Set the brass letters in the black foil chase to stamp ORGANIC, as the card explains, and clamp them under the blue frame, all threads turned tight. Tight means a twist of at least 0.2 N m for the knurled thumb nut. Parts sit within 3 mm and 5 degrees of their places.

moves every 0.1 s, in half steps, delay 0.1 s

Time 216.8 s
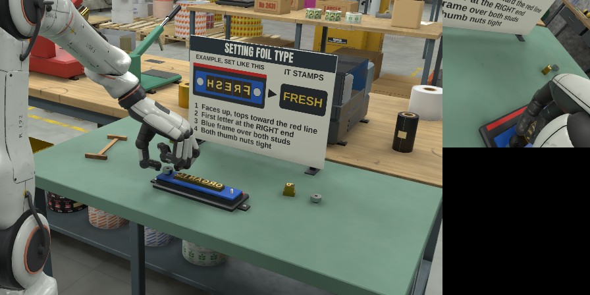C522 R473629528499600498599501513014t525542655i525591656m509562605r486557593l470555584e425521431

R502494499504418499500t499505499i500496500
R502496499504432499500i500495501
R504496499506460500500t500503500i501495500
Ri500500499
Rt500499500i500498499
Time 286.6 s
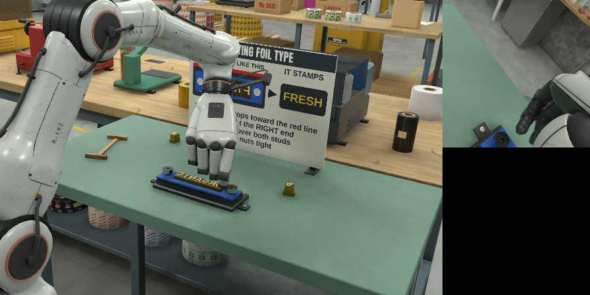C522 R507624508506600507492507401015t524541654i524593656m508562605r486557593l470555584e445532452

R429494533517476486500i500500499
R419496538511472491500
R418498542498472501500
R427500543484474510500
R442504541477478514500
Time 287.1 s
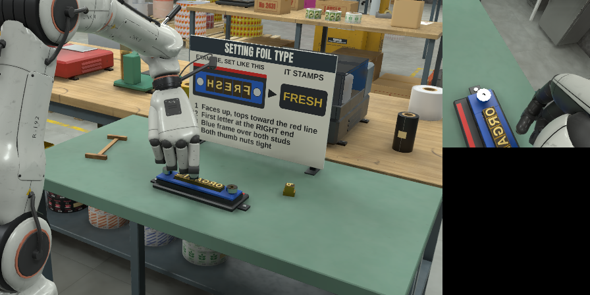C522 R489622518516596523516520403016t524540654i524593656m509562605r486557594l470555584e433526444

R450508535475480513500
R460514530477484514500
R468520522480486511500
R484528512488492507500
R495530503
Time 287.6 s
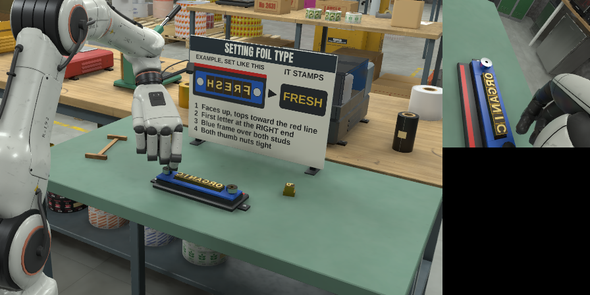C522 R473625528502600502534501406016t524540654i524593656m509562605r486557594l470555584e433533460

R501518496499500502500
hold
hold
hold
R505498497
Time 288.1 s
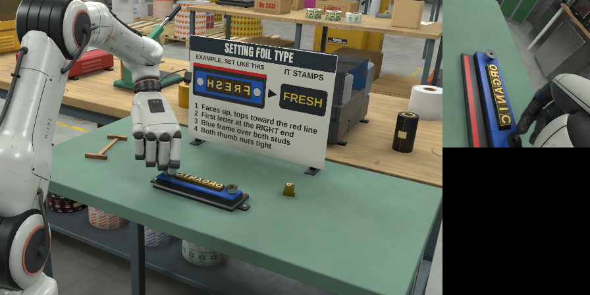C522 R472629528500600500535499406016t524540654i524593656m509562605r486557594l470555584e433535462

R510498495t500503500i500498500
Rt500505500i500496500
hold
Rt500498500i500496500
Ri500496500
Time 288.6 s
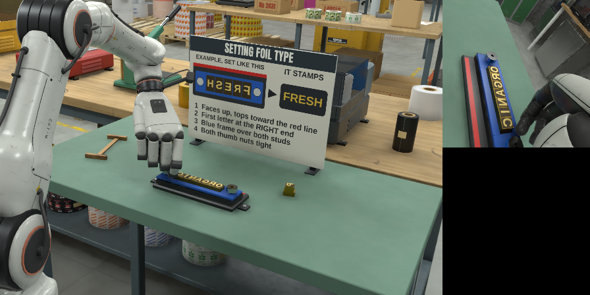C522 R473629528500600500535500406011t524543655i525590656m509562605r486557594l470555584e433535462

Ri500496500
Ri500495500
Ri500495500
Ri500495500
Rt500504500i500499499r500500499
Rt501509498i501494497m500500497r500500497l501500498
Rt501514495i502489493m500499495r500500496l501501496
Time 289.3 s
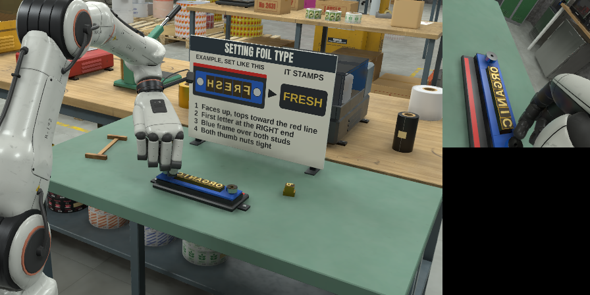C522 R473629528500600500535500406010t524541654i525584657m509562605r486557594l470555584e433534462

R501500498500504500500t502517493i503485492r500500496
R501500498500526500500m500500495r500500496l501501496
R500498500500548500500t502517494i503483492m500500495r500500496l501501497
R500500500500558500500r500500496l501501497
R498500499501562502500i503483491m500500496r499501496l500501497
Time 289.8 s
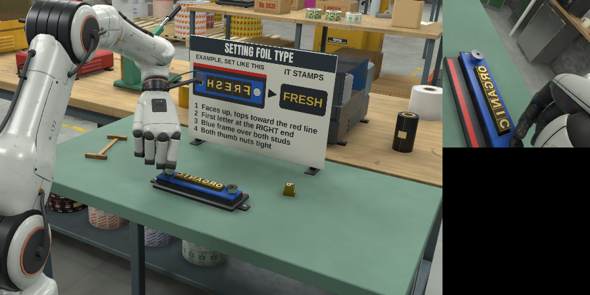C522 R473629528501600499512499401006t522545654i525584657m509561597r486557587l470557578e436537465

R498500499501562502500t505516493m500500496r499501496l500500497
R500500500499562502500m500500496r500501496l500501497
R500500500500562500500t506517493m500501497r500501497l500501497
R502500501502562501500
R502500501501560502500m500502498r499502498l500501498
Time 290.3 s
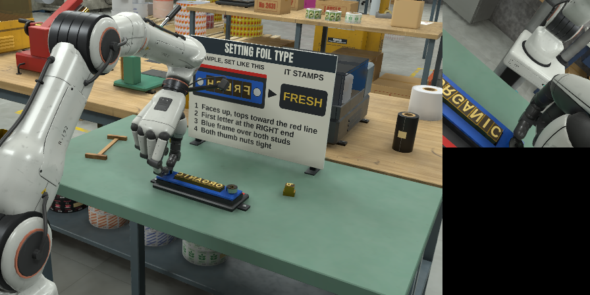C522 R473629528501600499461499408007t520545654i525584657m509561592r486558582l470558574e444542469

R502500501501558502500
R502500501502536501500
Rt508517493m500501499r500502499
hold
R502500501502502501500
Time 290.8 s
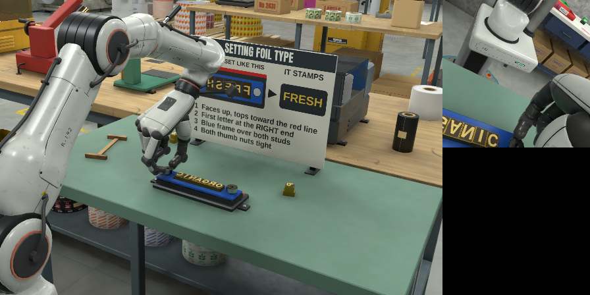C522 R473629528500600499430500429008t519545654i525584657m509564589r486561580l469559572e448542467

hold
hold
R502500501500520500500t509517492i503483491
R504500501500540500500
R504500501502548501500
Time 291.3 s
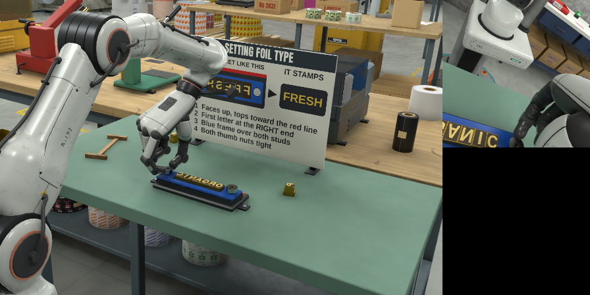C522 R473629529500600499423500436008t519545654i525584657m509564589r486561579l469559572e448542466

R504500501502544501500t510517492
R504500499502528501500
R504500499
hold
hold
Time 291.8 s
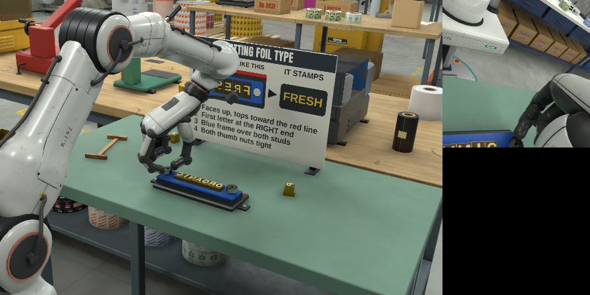C522 R472629529500600500410500457008t520545654i525584657m509564589r486561579l469559572e450540462

R504500499500504500500t505509497i501491496
Rt499500500i500499500
R505500497500500500500t500499500i500501500
R505500497502492501500t500498500i500501500
R502502499502464501500t501497500i500501500
R501502498501434498500t500497500i500502500
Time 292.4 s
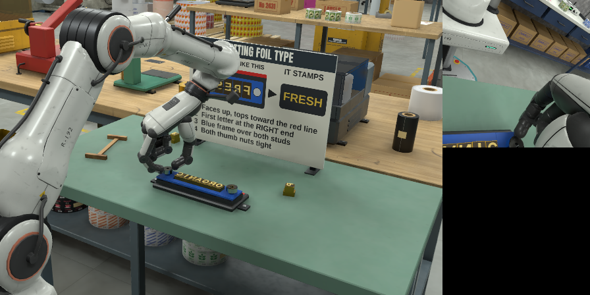C522 R473629529500600500410500457010t519544654i525586657m509564589r486561579l469559572e450540462

R499502498499416498500t502497500i499505499m500498506r500498505l501498505
R497498495498406499500t503499500i499505499m500497510l500498505
R497500495498398499500t504500500m500497511r500497509l501497508
R497500495499396498500t503501500i500501500m500500509r500499506l500499505
R497498495499390498500i500499500m500501506r500500505l500500504
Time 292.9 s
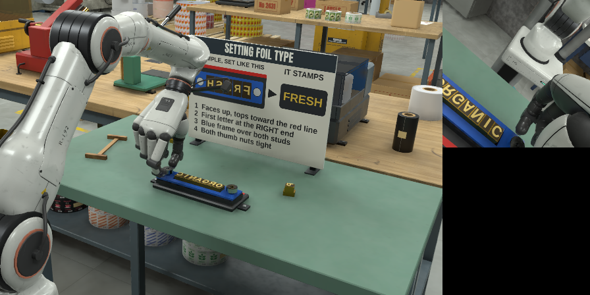C522 R473629528499600501458501409015t522541654i524592656m509561597r486559584l469557576e443541468

R499496496499398498500r500500503l500500502
R501496496499436498500m499500502r500500503l501500502
R501498498499478498500l501500502
R501498498499496498500m500500501r500499502l501500502
Rl500499502
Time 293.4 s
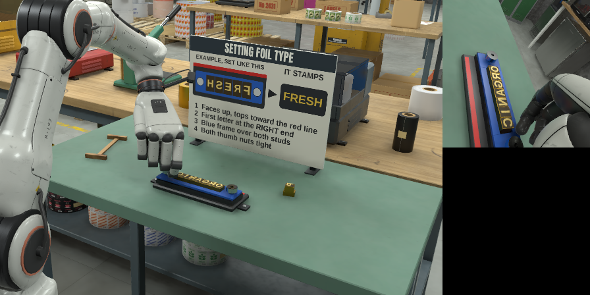C522 R473629528499600500535501406014t524541654i524592657m509561605r486558592l470556583e434534462

Rr500499501
hold
R499500496t500502500i500497500l501500500
Rt500505500i500495500
Rt501500500
Rt500499500i501495500
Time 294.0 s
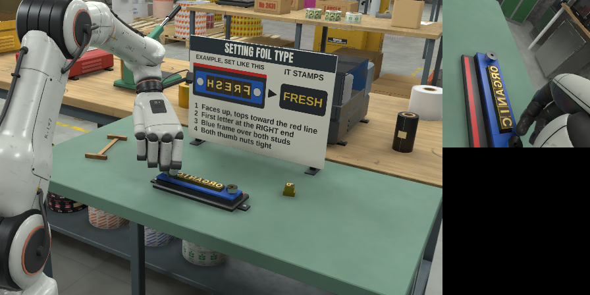C522 R473629528500600500536500407012t524542655i525590657m509561605r486557594l470555585e433534462

Ri501495500
Ri501495500
R501498498t500501500i500499500
Rt501508498i501495497m500500498r500500498l500500499
Rt501514495i502489494m500500495r500500496l500500496
Rt502518493i503484491r500500496l501500496
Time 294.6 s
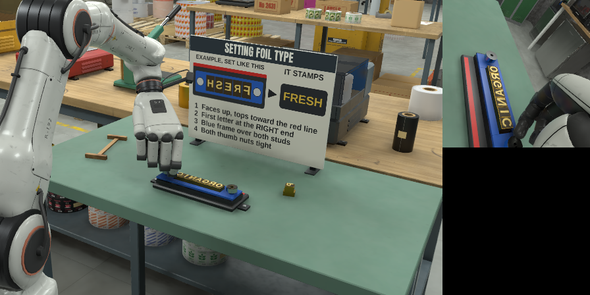C522 R473629527500600500535500406010t525542655i526584657m509562605r486557593l470555584e433534462

R501498498500504500500m500500495r500500496l501501496
R501498498500530500500t502518493i503484492m500500496r500500496l501501496
R501498498500558500500m500500496r500500496
R502500501500572500500m500500496r500501496l500501497
R502500501499574502500m500500496r500501496l500501497
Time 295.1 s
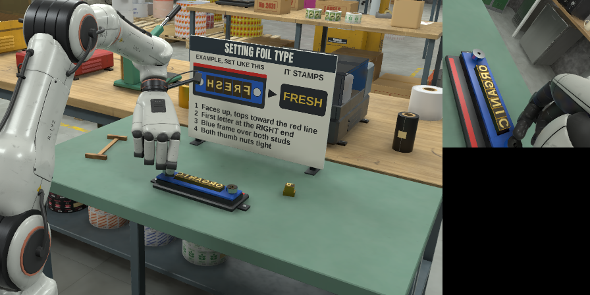C522 R473629528500600500513500401007t522544655i527583656m509562597r486557586l470557578e436537465

R500500500501574502500m500500496r499501496l500501497
R498502499501568502500m500500496r499501497l500501497
R498502499499544502500
Rt511517493m500502498r500502498l500501498
R498502499502504501500
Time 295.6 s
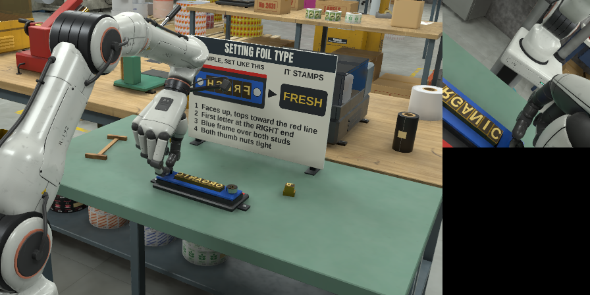C522 R473629528500600499456499410007t516545654i528584657m509562591r486558581l469558573e444542468

Rt513517493m500502499r500502499l500501499
hold
R498502501499508502500
R498502501499534502500t513518492r499501499
R499502502500556500500
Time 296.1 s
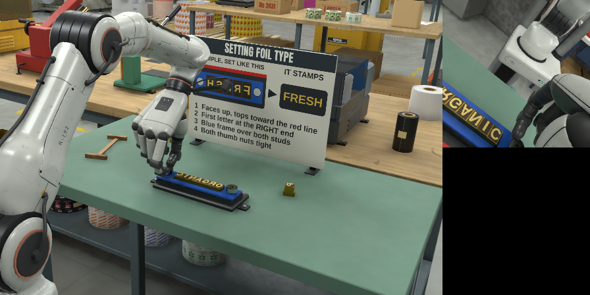C522 R473629528500600500454500411008t517545654i528584657m509564589r486560580l469560572e445542468

R499502502502544501500
Rt514518493
R498502501501506502500
hold
hold
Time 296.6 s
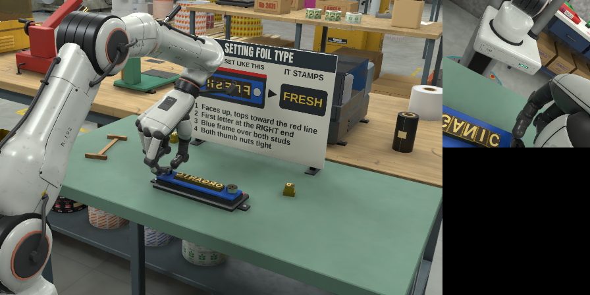C522 R473629528500600500432500426009t523544654i528585658m509564589r485561579l469560572e448542467

R496502501500504500500t507513495i501486493
R496500501t502504499i500495498
R496496501500500500500t500499500i500501500
R496494501500492500500i500502500
R496494499502460501500t500497500i500503500
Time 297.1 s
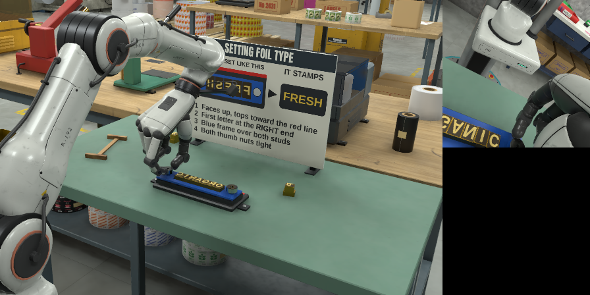C522 R473628528500600500432500427009t523544654i528584658m509564589r485561579l469560572e448542466

R497496495500424500500t500497500i500503500
R497498495500404500500t500493500i498509499m500498506r500499502l500499502
R499498496499398498500t500495500i497508499m500497510r500497509l501497508
R500498494499396498500t501498500i497505499m500498511r500498507l501498505
R499498496499392498500m500500509l501498507
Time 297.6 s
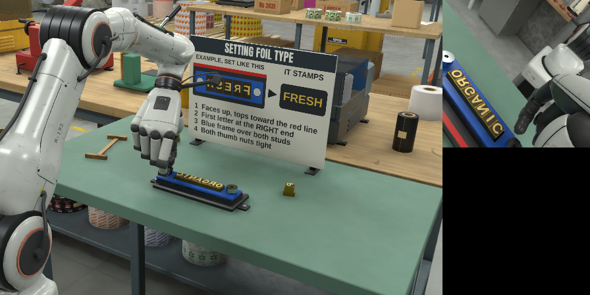C522 R473628528499600501493501400019t523538654i526594657m509562595r486559583l469558575e439539466

R501496496499392498500r501498505l501499506
R501496496501402498500m500500503
R501496496501440498500m500500502r500499504
Rr500500502l501500501
R500498500501498498500r500501502
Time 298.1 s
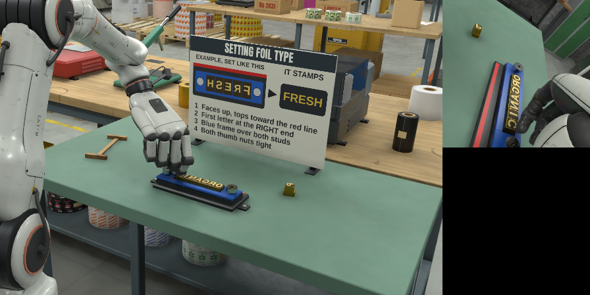C522 R473628527499600500572501430019t524538654i524595657m509562605r486556591l470556584e429528452

R501498498501500498500r500501502
hold
R501496498t500497500i500503500
R501482498500496500500t499493502i499508501
R501464498500492500500t499493502
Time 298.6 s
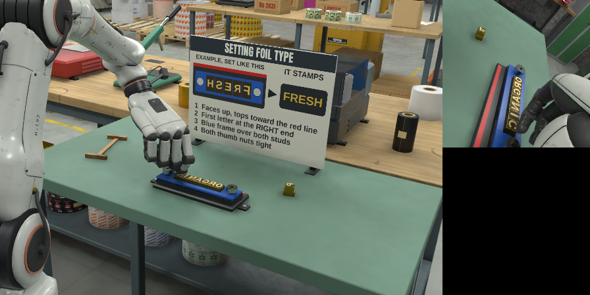C522 R473628527500600500573500431019t524538654i524595657m509562605r486557594l470556584e429528452

R499452496500484500500i499504501
R499446496500474500500
R498442493500468500500
R498438491500466500500
R496440486500466500500
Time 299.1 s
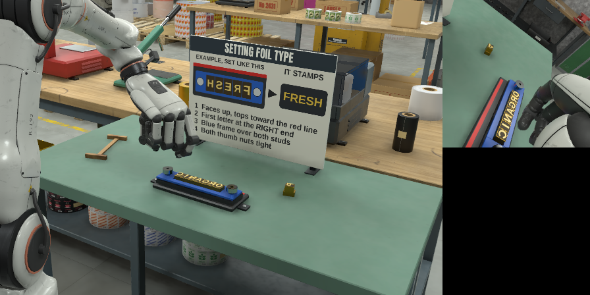C522 R473617527500600500583500444030t523531656i523602658m509562605r486557594l470556584e426524442

R491444481502466501500
R486458469502468501500
R483476459501470498500
R483490459501474498500
R485496466500482500500
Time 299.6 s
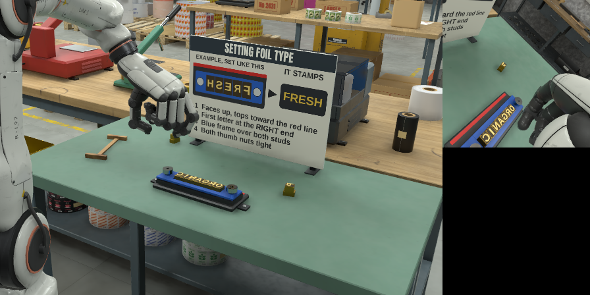C522 R470603520500600500597500476030t523531656i523602658m509562605r486557594l470556584e423520424

R493498481499490502500
hold
hold
R500500500
hold
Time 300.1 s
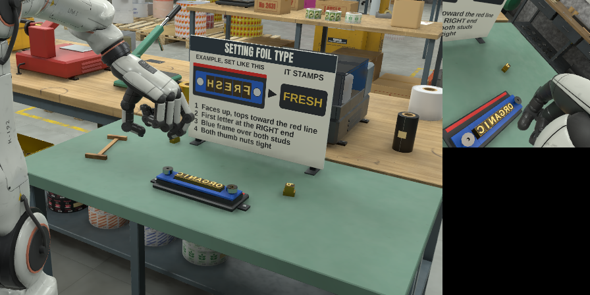C522 R468603516500600500599500485030t523531656i523602658m509562605r486557594l470556584e422519416

hold
hold
hold
hold
hold
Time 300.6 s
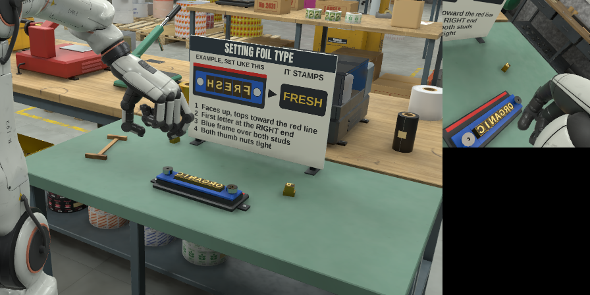C522 R468603516500600500599500484030t523531656i523602658m509562605r486557594l470556584e422519416

hold
hold
hold
hold
hold
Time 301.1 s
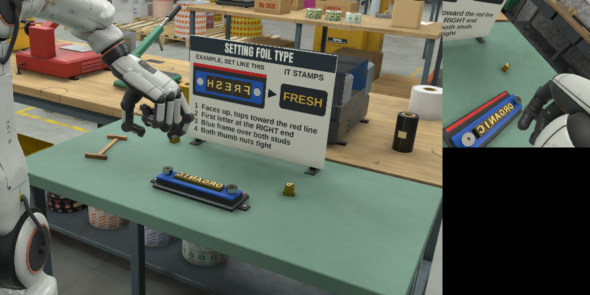C522 R468603516500600500599500484030t523531656i523602658m509562605r486557594l470556584e422519416

done
